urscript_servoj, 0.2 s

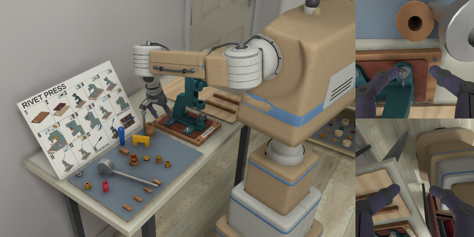R joints 94 63 -119 135 -56 -14 -15, 248 -280 98, 3 24 -97, -99 17 1, 45, tips 0 -31 146, 0 30 146. L joints 81 18 -105 64 -58 8 -32, 471 160 54, 4 -24 -97, 98 18 -1, 43, tips 0 31 146, 0 -29 146. Torso joints 560. Base. Camera -436 931 853, 60 -57 -56, -69 -72 0
servoj([1.6322, 1.0929, -2.0773, 2.3612, -0.9784, -0.2450, -0.2618]) # right
rq_move(165) # right
set_thumb([0.000, -0.031, 0.146]) # right
set_index([0.000, 0.030, 0.146]) # right
servoj([1.4190, 0.3217, -1.8371, 1.1144, -1.0103, 0.1420, -0.5647]) # left
rq_move(168) # left
set_thumb([0.000, 0.031, 0.146]) # left
set_index([0.000, -0.029, 0.146]) # left
set_torso([0.560])
set_base([0.000, 0.000, 0.0000])

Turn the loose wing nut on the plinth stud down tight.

servoj([1.6321, 1.0941, -2.0775, 2.3621, -0.9782, -0.2457, -0.2623]) # right
set_thumb([0.000, -0.030, 0.146]) # right
servoj([1.4221, 0.3377, -1.8310, 1.1469, -1.0124, 0.1215, -0.5554]) # left
rq_move(207) # left
set_index([0.000, -0.005, 0.138]) # left
set_base([0.000, 0.000, -0.0001])
